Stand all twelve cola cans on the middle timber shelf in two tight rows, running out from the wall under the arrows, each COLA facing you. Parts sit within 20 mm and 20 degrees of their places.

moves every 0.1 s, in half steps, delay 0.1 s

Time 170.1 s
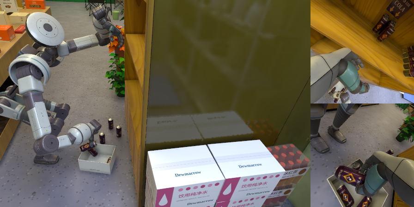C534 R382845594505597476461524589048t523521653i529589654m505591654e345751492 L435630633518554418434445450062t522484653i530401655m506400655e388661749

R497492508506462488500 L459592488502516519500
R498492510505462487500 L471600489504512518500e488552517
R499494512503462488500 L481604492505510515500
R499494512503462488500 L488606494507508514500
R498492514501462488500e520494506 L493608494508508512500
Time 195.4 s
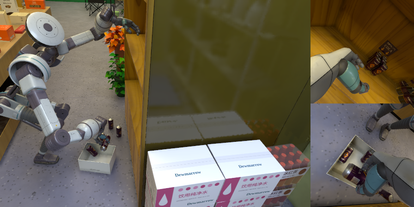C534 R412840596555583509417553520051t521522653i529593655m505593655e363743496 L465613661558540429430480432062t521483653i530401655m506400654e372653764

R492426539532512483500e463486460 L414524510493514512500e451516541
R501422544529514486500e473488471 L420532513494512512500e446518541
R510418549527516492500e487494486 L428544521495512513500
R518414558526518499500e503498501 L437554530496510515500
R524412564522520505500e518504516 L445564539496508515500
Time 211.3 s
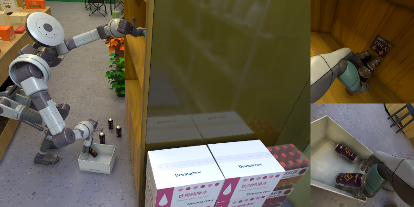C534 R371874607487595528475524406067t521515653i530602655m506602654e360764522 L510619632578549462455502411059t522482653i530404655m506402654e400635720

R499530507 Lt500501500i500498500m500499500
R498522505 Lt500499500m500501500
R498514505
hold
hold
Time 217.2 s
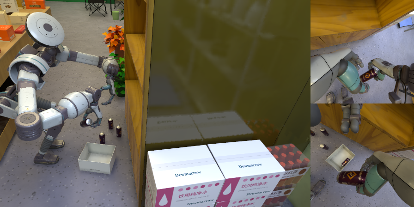C534 R397745552439578487578562505049t522524653i530593655m506593654e349680459 L411724583434536435440422518063t522484653i530400655m506401654e390717727

R515426471499470498500e493476494 L477538429488502497500
R509442478499476498500 L481532441488500499500
R508458485499484498500 L487520458491500500500
R506470488500488500500 L489514472493500499500
L496506486
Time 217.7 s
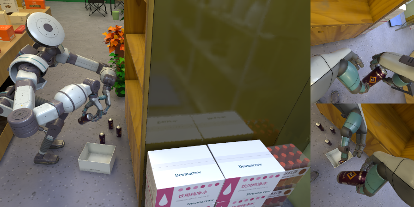C534 R400730545446580474577559522049t522524653i531593655m506593654e347676457 L406732568432530433440425527063t522484653i530400655m506401654e390725719

hold
hold
R500498500
L499500498t500502500i500498500m500498500
L494502492t500505500i500495500m500495500
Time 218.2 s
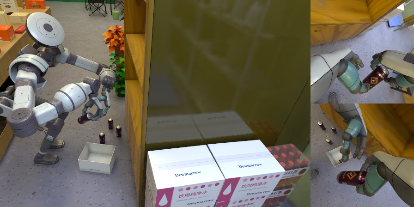C534 R401728545446580472577560524049t522524653i531593655m506593654e347676457 L405733566432530433439426528063t522484653i530400655m506401654e390727718

L485508483
L475516470500502500500t500503500
L465522459e504510471
L457524452
L455520451499500498500
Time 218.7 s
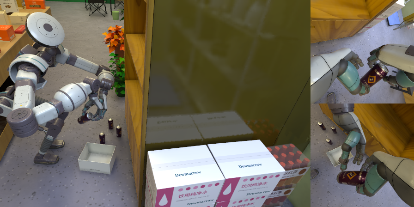C534 R401728544446580472577560524049t522524653i531593655m506593654e347676457 L399737558432530433440426529072t521488653i530396655m506396654e390729712

L458520458
L467514467
L477510480
L485506487
L492502493
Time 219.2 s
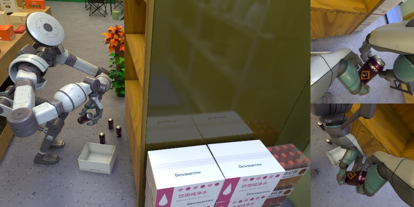C534 R401728545446580472577560524049t522524653i531593655m506593654e347676457 L391741551432530433439426529072t521488653i530396655m506396654e390733706

hold
L500500500
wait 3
Lt500495500i500503500m500503500
Lt500492500i500507500m500507500
Lt500489500i500510500m500510500
Lt500489500i500511500m500511500
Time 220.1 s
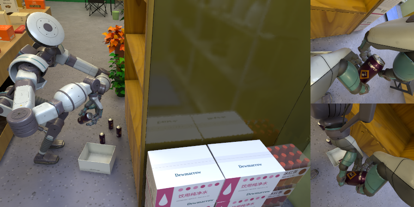C534 R400728544446580472577560524049t522524653i531593655m506593654e347676457 L390741550432530433439426529062t521483653i530400655m506400654e390733706

Lt500501500i500511500m500511500
Lt500497500i500502500m500500499
Lt501484497i499507498m500502498
Lt502470494i499513497m500504498
Lt502470493i500516496m500508498
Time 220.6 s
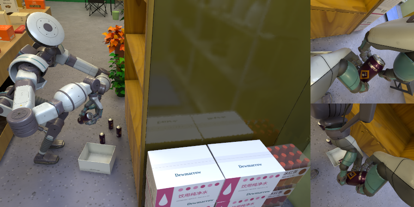C534 R401728545446580472577560524049t522524653i530593655m506593654e347676457 L390741550432530433439426529053t521480653i530407655m506406654e390733706

Lt503469493i500520496m501511498
Lm501512498
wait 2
R500498500500500500500t500515497i499489498m500495499 L500498500
Rt501500500i500499500m500499500 L500496500
R500496500t500499500i500501500m500501500
R500494500 L501494502
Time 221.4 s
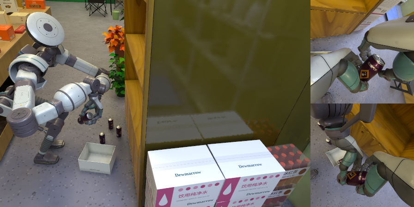C534 R401728544447580472577560524052t522521653i530595655m506594655e347676457 L390741550432530433439426529050t521478653i530408655m506407654e390733706

Rt500500499i500501500m500501500 L501494502
R501494502t500499500m500501500 L500494500
R504494503t500495500i500504500m500505500
R512490506t500492501i500508500m500509500
R519478508t499490501i500511500m500511500
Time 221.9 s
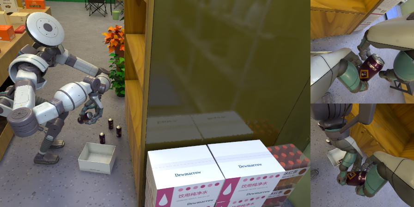C534 R401727545446580472577560524059t522519653i530598655m506598655e348675457 L390740550432530433439426529050t521478653i530407655m506407654e390733706

R525466510500502500500t499493500i499506500m500506500 L501498502
R528466502501506502500m500502500 L505496511500496500500
R527476492502510504500t500499500 L510492522500492500500
R524498480503516505500i500499500 L518478538503486501500
R518522474503522505500 L525462552503480501500e498476552
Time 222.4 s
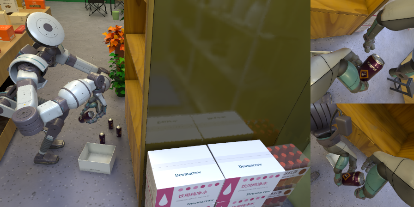C534 R408720545443579477577561519075t521510653i530606655m506606655e352675459 L393738554435530430438426525050t521478653i530407655m506407654e389732710

R510554464502528510500 L535446570504472500500e497464568
R501580460500534513500 L541436582504468500500e491458575
R498600463497536517500 L545428591506466499500
R499610474494536516500 L545426596508466498500
R499612485492536517500e506524504 L544424599510466498500
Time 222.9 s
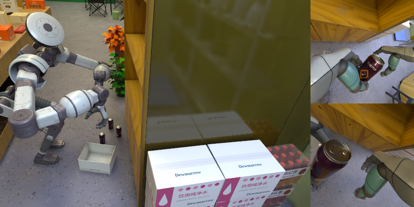C534 R409740537430571496571570497075t521510653i530605655m506606655e348680458 L404722574458534416434425503050t521478653i530407655m506407654e387722728

R498612492490538516500e516528510 L543422601511468495500
R497610499487538515500e522532514 L539420601514472491500
R496608506486536513500e526536517 L539418601514474487500
R497606512484534512500e533540522 L536420600515478484500
R495604518481534511500e536544525 L534420599516480482500
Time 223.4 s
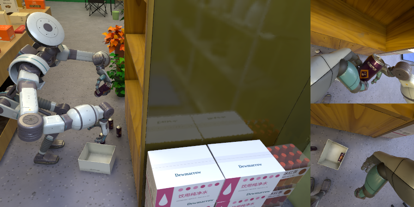C534 R408765537422561512556577471075t521510653i530605655m506606655e352686460 L414705597481545412430431480050t521478653i530407655m506407654e385707743

R493600523477534508500e538544529 L529414599516484477500
R490596527475534507500 L528412597517486474500
R490588531473534504500 L526408594517488470500
R489586534472532502500 L526408592516488468500e463428553
R487582539471530500500 L524404588515490466500e459430550
